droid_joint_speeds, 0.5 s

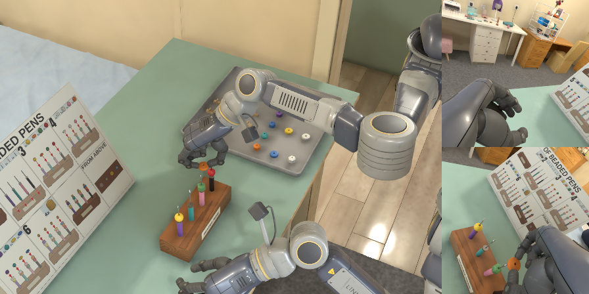R joints -62 96 97 99 -63 -60 -60, 541 -85 167, 0 0 -100, 97 24 0, 8, tips 18 31 106, 18 62 108, 6 45 66, -10 41 59, -22 41 53. L joints 57 11 -71 120 -22 -70 100, 526 192 160, 73 -37 -57, -45 -89 0, 25, tips 15 -27 124, 21 -66 125, 4 -67 125, -12 -67 122, -27 -69 109. Torso joints 628. Base. Camera 393 808 1111, 9 -71 -70, -99 -12 0

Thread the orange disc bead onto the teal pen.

[-0.02, -0.02, -0.01, -0.28, -0.15, 0.10, 0.31, 1.00, 0.000, 0.000, 0.000, 0.000, 0.000, 0.000, 0.000, 0.000, 0.000, 0.000, 0.000, 0.000, 0.000, 0.000, 0.000, -0.01, 0.02, 0.00, 0.01, 0.01, -0.02, 0.01, 0.74, 0.000, 0.000, 0.000, 0.000, 0.000, 0.000, 0.000, 0.000, 0.000, 0.000, 0.000, 0.000, 0.000, 0.000, 0.000, -0.003, 0.000, 0.000, 0.000]
